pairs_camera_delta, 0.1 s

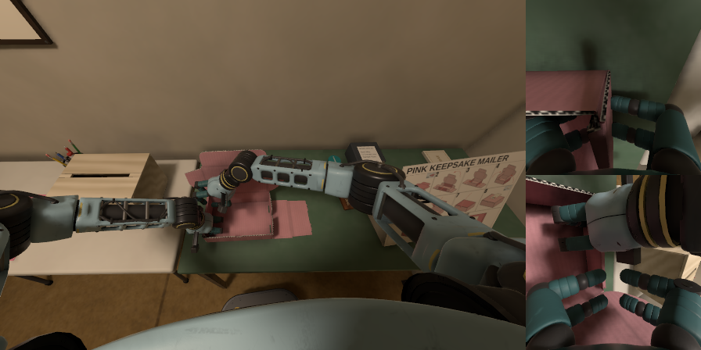R -185 86 653, -62 49 62, -78 -31 -54, 14, tips 19 -15 109, 19 15 109, -19 15 109, -19 -15 109. L -201 192 710, 0 42 91, -100 2 -1, 3, tips 19 2 105, 19 -17 108, -19 -16 106, -19 3 104. Base. Head -8 55. Camera 702, 0 -57 -82

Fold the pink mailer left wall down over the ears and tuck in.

R: position x=-13 y=+1 z=+5 rotation rx=+0.2 ry=-0.9 rz=+1.3 grip=+1 thumb thumb_x=+0 thumb_y=+0 thumb_z=+0 index index_x=+0 index_y=+0 index_z=+0 middle middle_x=+0 middle_y=+0 middle_z=+0 ring ring_x=+0 ring_y=+0 ring_z=+0 | L: position x=+0 y=+1 z=+1 rotation rx=+0.1 ry=-0.2 rz=+0.3 grip=-3 thumb thumb_x=+0 thumb_y=-6 thumb_z=-4 index index_x=+0 index_y=+11 index_z=-4 middle middle_x=+0 middle_y=+13 middle_z=-10 ring ring_x=+0 ring_y=-13 ring_z=-15 | head pan=+0.1 tilt=+0.0
